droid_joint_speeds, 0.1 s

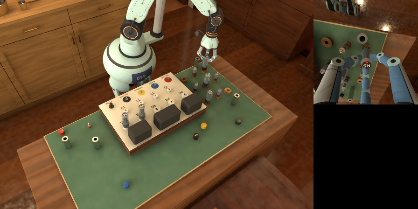R joints -44 13 118 -8 44 -20, 283 283 110, 0 0 -100, 35 94 0, 23, tips 0 -17 145, 18 11 146, -17 10 145. Torso joints 269. Base. Camera 1014 -583 999, -52 38 -77, 57 82 3

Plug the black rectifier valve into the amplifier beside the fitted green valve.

[0.11, -0.32, -0.09, 0.07, 0.40, -0.10, 0.94, 0.000, 0.000, 0.000, -0.005, -0.004, -0.010, 0.000, 0.000, 0.000, 0.000, 0.000, 0.000, 0.00]
